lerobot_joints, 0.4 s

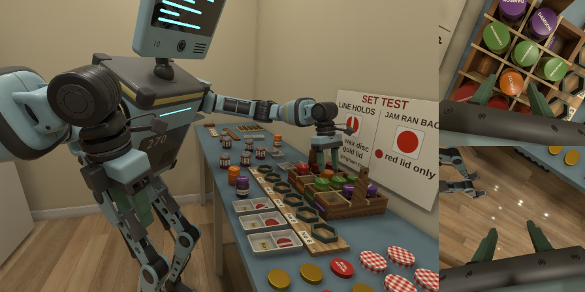R joints 140 83 -93 114 -72 97 130, 406 -407 225, 2 19 -98, 99 -10 0, 55. L joints 103 35 -64 71 73 -86 -4, 668 258 106, 21 -15 -97, -58 -81 0, 58. Torso joints 375. Base. Camera 706 -630 460, -47 82 -32, 87 49 -1
{"right_j1.pos": 139.7, "right_j2.pos": 83.3, "right_j3.pos": -93.3, "right_j4.pos": 114.3, "right_j5.pos": -71.9, "right_j6.pos": 97.4, "right_j7.pos": 129.7, "right_grip.pos": 50, "left_j1.pos": 103.5, "left_j2.pos": 35.2, "left_j3.pos": -64.4, "left_j4.pos": 71.0, "left_j5.pos": 73.3, "left_j6.pos": -86.0, "left_j7.pos": -4.4, "left_grip.pos": 53, "t1.pos": 375.0, "forward.pos": 0.0, "left.pos": 0.0, "turn_left.pos": 0.0}

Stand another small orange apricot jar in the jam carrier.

{"right_j1.pos": 139.6, "right_j2.pos": 83.3, "right_j3.pos": -93.4, "right_j4.pos": 114.3, "right_j5.pos": -72.0, "right_j6.pos": 97.2, "right_j7.pos": 129.7, "right_grip.pos": 50, "left_j1.pos": 107.5, "left_j2.pos": 43.4, "left_j3.pos": -63.3, "left_j4.pos": 76.9, "left_j5.pos": 79.8, "left_j6.pos": -95.2, "left_j7.pos": -14.2, "left_grip.pos": 61, "t1.pos": 375.7, "forward.pos": -0.1, "left.pos": 0.1, "turn_left.pos": 0.0}
